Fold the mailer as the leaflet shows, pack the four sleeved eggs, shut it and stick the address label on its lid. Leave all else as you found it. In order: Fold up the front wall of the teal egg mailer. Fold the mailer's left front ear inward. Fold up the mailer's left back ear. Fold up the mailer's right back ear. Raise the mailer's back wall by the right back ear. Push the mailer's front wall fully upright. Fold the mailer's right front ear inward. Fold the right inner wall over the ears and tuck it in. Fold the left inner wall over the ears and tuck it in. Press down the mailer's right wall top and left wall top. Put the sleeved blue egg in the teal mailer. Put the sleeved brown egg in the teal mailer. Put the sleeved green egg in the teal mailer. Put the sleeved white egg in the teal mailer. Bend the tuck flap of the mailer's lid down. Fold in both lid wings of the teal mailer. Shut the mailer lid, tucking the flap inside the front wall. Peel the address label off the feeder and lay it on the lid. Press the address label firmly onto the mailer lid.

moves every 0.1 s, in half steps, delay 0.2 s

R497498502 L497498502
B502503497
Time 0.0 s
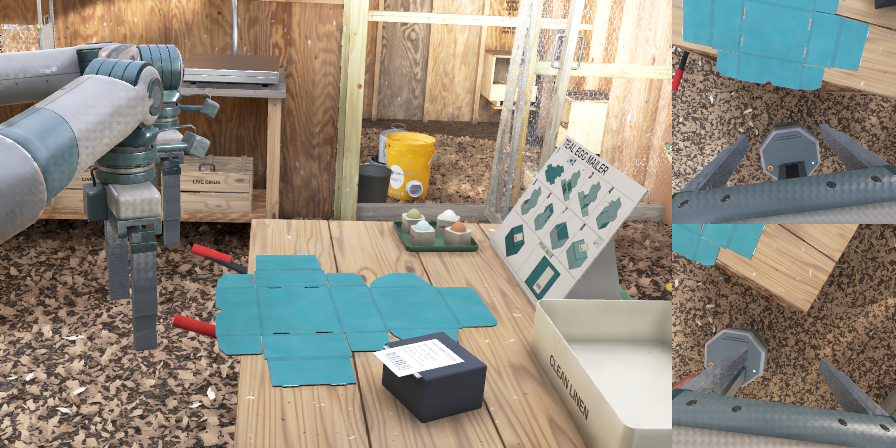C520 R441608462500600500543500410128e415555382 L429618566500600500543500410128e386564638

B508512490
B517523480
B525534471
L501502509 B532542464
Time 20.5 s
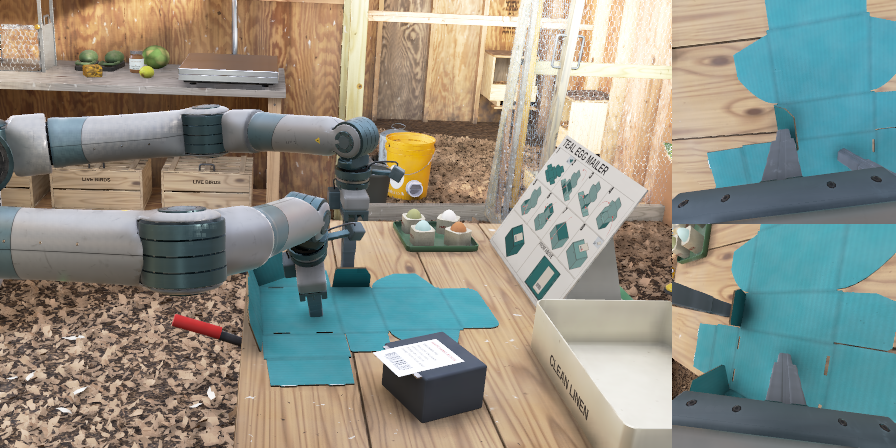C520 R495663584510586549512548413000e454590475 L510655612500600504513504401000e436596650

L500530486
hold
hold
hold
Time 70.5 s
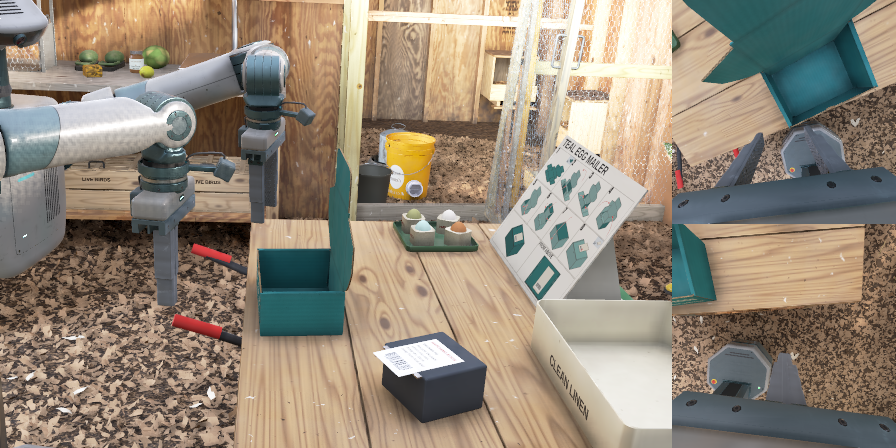C520 R439627515500600500481500402000e368563467 L470626615502600508475509404072e463567693

B504524477
B502512488
hold
hold
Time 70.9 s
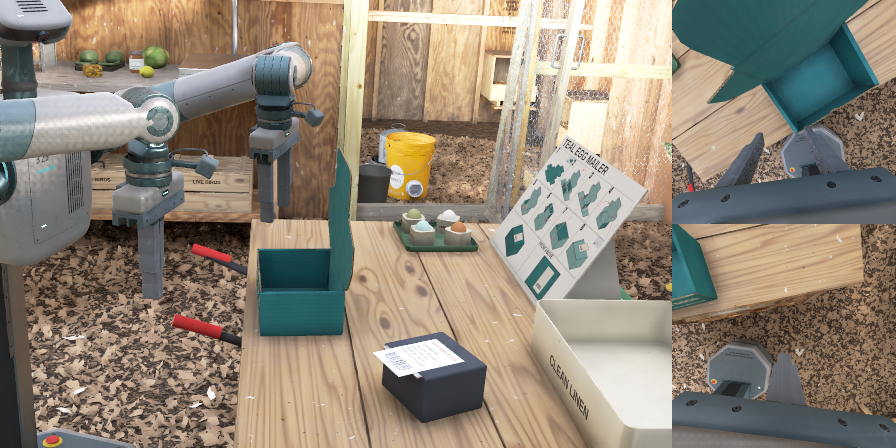C520 R434627519500600500472500404000e361563475 L474626616502600508466509406072e472567694

hold
hold
hold
hold
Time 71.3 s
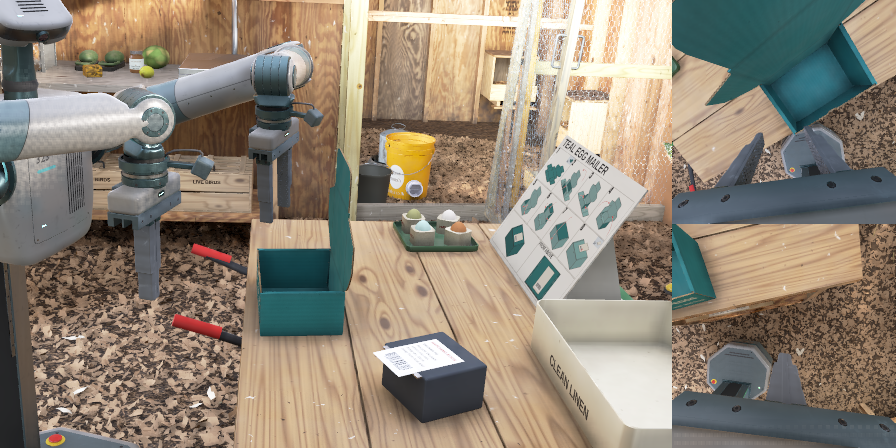C520 R434627518500600500472500404000e360563475 L474626614503600508466509406072e472567694

hold
hold
L505482516494498499500
L511470533489494498500
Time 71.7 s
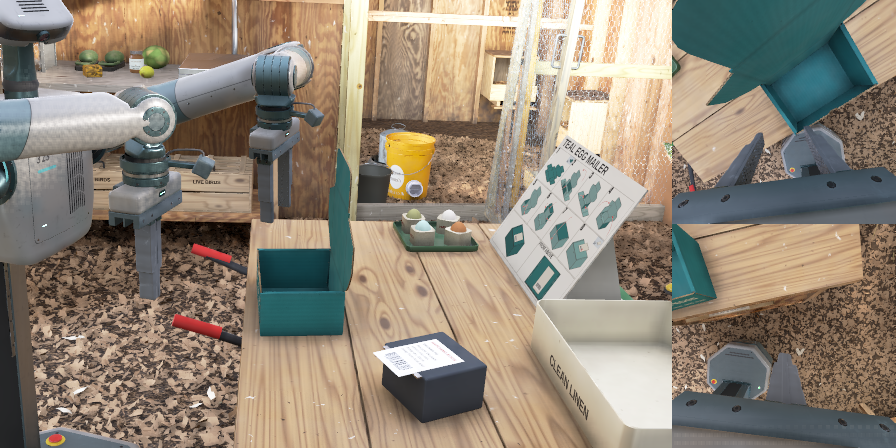C520 R434627518500600500472500404000e361563475 L474626615503600508466509406072e472567694

L527476566481490496500
L537494592474486493500
L549514611471484492500
L554522615473482491494e467552658
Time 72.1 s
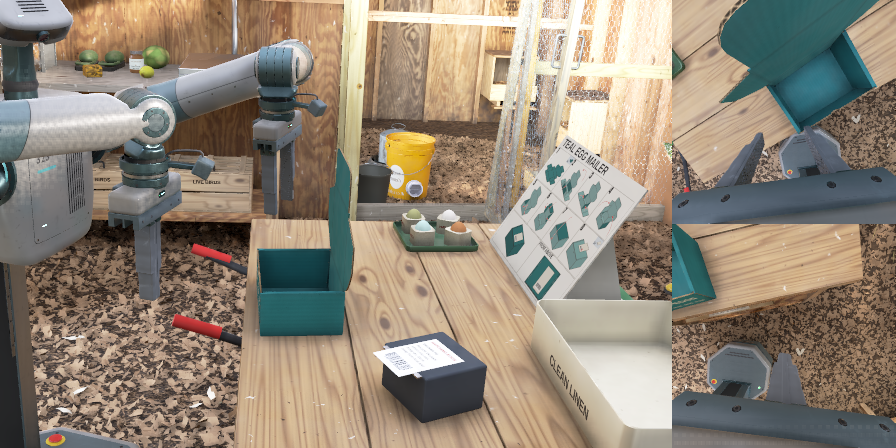C520 R434627518500600500472500404000e361563475 L477622621504600501470503405072e470568708

L562524613477482493500e460552643
L570524607481482493500e457548624
L580522601484482493500e460546601
L592520593487482491500
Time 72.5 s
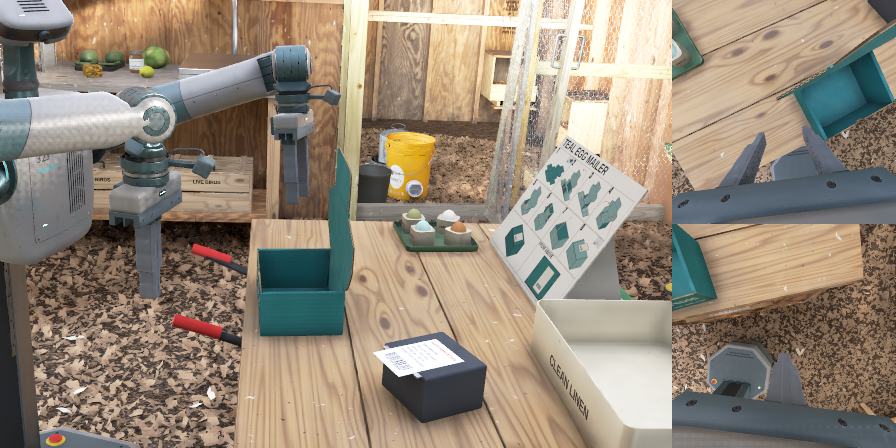C520 R434627519500600500472500404000e360563475 L487626640510599486479488403066e464577734

L604518586492482491500
L611514579496480490500
L615514574500480488500
L619510569502480489500
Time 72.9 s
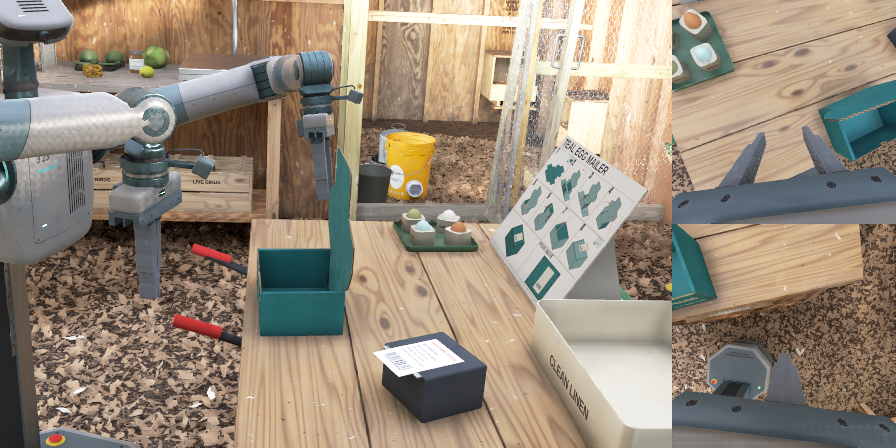C520 R434627519500600500472500404000e361563475 L503630656515597480489482402066e459584746

L620510566507480489500
L622508562509480487500e516498476
L626506560513478487500
L627506559516478485500
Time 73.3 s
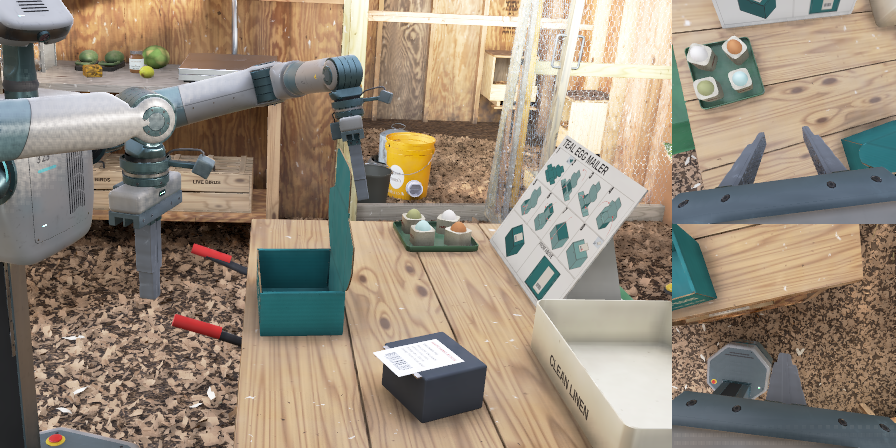C520 R434627519500600500472500404000e361563475 L523632668523596484500484401066e460586745

L624508559520478483500
L618514556523478483500
L592526544519482486500
L560536528516488488500
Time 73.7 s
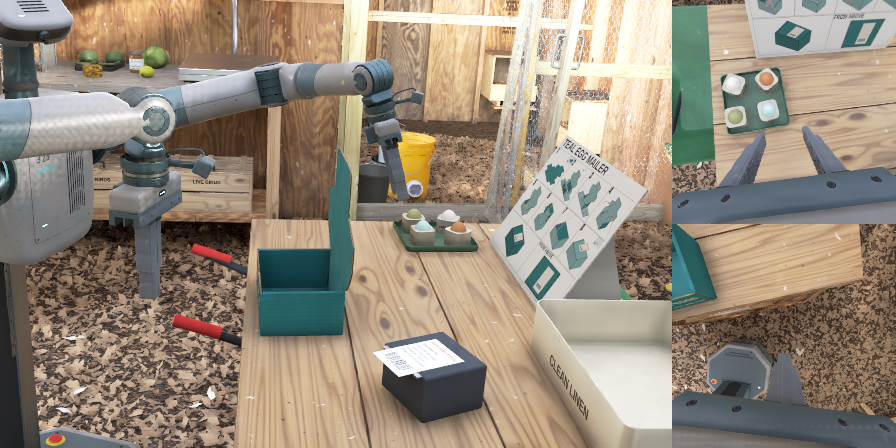C520 R434627519500600500472500404000e361563475 L545634678531595496511492401066e464585738

L528530515
L509516504
hold
hold
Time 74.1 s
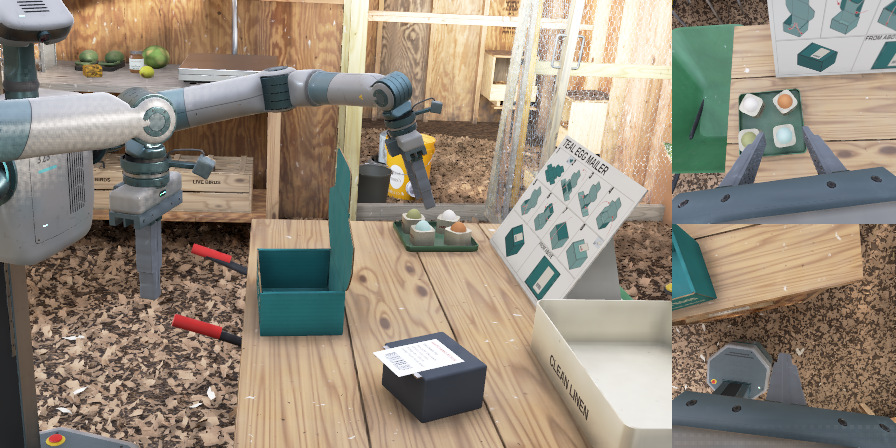C520 R434627519500600500472500404000e361563475 L556640684536593506518500402066e466587734

hold
hold
hold
hold
L499496498
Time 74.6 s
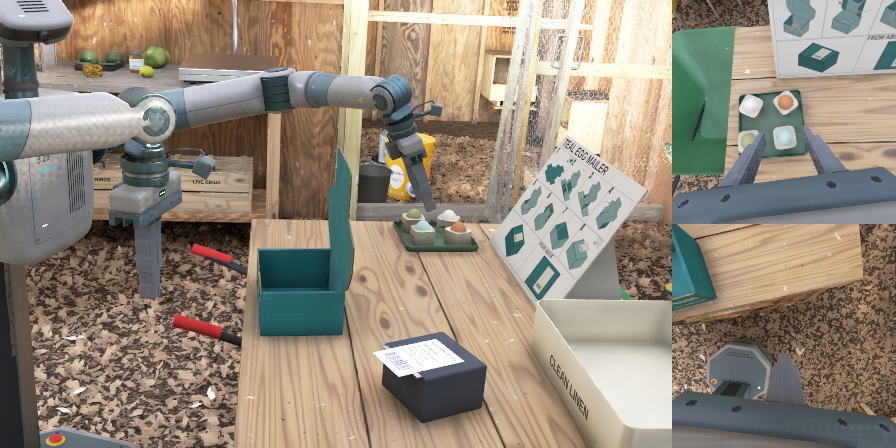C520 R434627519500600500472500404000e360563475 L556640683537593507518500402066e466587734

hold
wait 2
L498522504500496500506
L499548506500494500500
L497572507501494502500
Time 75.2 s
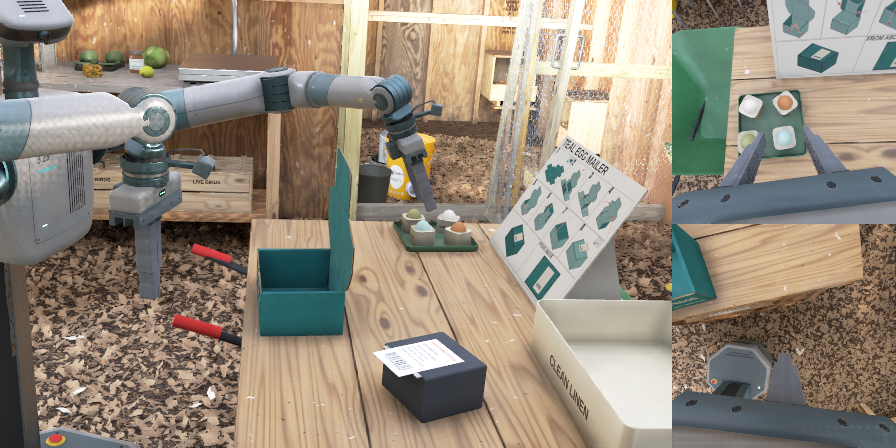C520 R434627519500600500472500404000e361563475 L556640683537593507518500402067e466587734

L498576504500496500500
L497572502
L498562501
L497540499
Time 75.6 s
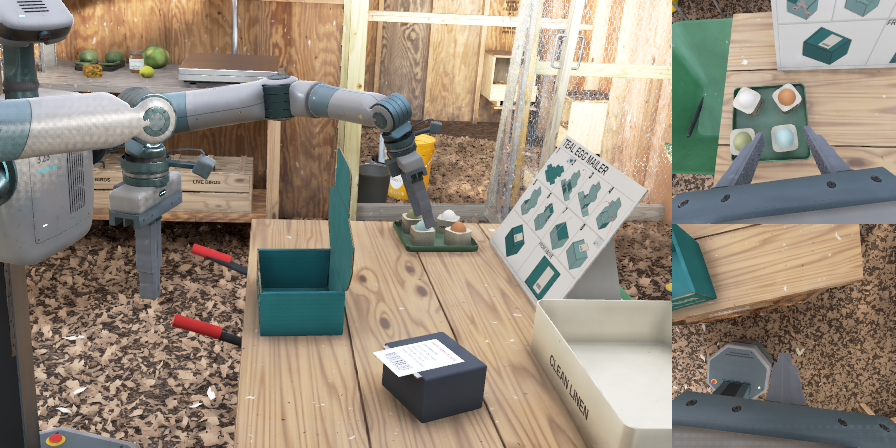C520 R434627519500600500472500404000e361563475 L556653684537593508521500402072e467593735

L497520499
hold
hold
L498498501500500500496
